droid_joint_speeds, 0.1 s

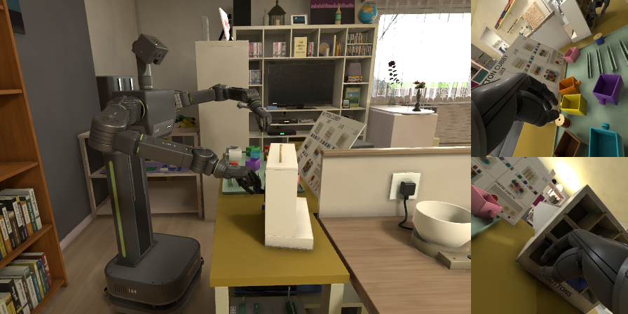R joints 77 68 -97 94 7 -20 84, 640 -356 848, 51 5 -86, 86 8 51, 6, tips 13 30 105, 20 49 106, 5 49 105, -9 34 55, -18 33 49. L joints 102 53 -100 100 90 -43 9, 582 160 953, 11 -9 -99, -76 64 -14, 6, tips 12 -31 104, 20 -48 105, 5 -49 105, -8 -34 55, -18 -33 50. Torso joints 624. Base. Camera 805 -1180 1200, -25 93 -27, 97 26 -2

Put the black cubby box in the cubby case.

[0.17, -0.11, -0.18, -0.12, 0.04, 0.03, 0.05, 0.92, 0.000, 0.000, 0.000, 0.000, 0.000, 0.000, 0.000, 0.000, 0.000, 0.000, 0.000, 0.000, 0.000, 0.000, 0.000, 0.02, 0.00, 0.01, 0.00, 0.01, -0.02, 0.00, 0.94, 0.000, 0.000, 0.000, 0.000, 0.000, 0.000, 0.000, 0.000, 0.000, 0.000, 0.000, 0.000, 0.000, 0.000, 0.000, -0.009, 0.000, 0.000, 0.00]
